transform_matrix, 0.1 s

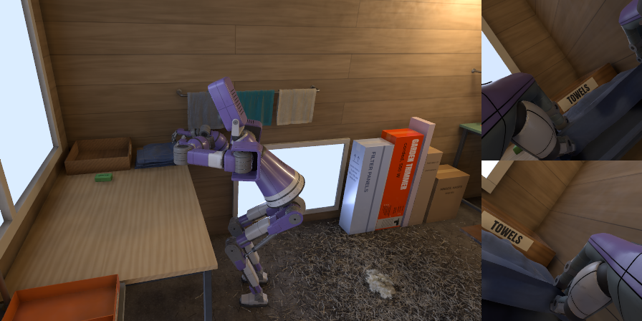R 574 -344 70, 64 -3 -77, 77 -4 64, 2, tips 15 35 124, 22 51 126, 3 53 126, -13 47 122. L 514 -170 70, 64 -3 -77, -77 4 -64, 3, tips 16 -33 125, 22 -51 126, 2 -50 127, -13 -47 122. Base. Camera 26 1645 837, 5 -91 -40, -100 -6 2
right matrix: 0.049 0.769 0.637 0.574 0.999 -0.036 -0.032 -0.344 -0.002 0.638 -0.770 0.070; gripper: 0.002; thumb: 0.015 0.035 0.124; index: 0.022 0.051 0.126; middle: 0.003 0.053 0.126; ring: -0.013 0.047 0.122
left matrix: -0.049 -0.768 0.638 0.514 -0.999 0.037 -0.033 -0.170 0.002 -0.639 -0.769 0.070; gripper: 0.003; thumb: 0.016 -0.033 0.125; index: 0.022 -0.051 0.126; middle: 0.002 -0.050 0.127; ring: -0.013 -0.047 0.122
base: 0.000 0.000 0.000

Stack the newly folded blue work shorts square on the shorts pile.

right matrix: 0.049 0.765 0.643 0.574 0.999 -0.039 -0.030 -0.343 0.002 0.643 -0.765 0.065; gripper: 0.000; thumb: 0.020 0.070 0.107; index: 0.019 0.030 0.116; middle: 0.005 0.042 0.120; ring: -0.012 0.047 0.122
left matrix: -0.049 -0.768 0.639 0.514 -0.999 0.038 -0.031 -0.170 -0.001 -0.640 -0.769 0.064; gripper: 0.000; thumb: 0.019 -0.070 0.108; index: 0.019 -0.028 0.115; middle: 0.005 -0.037 0.119
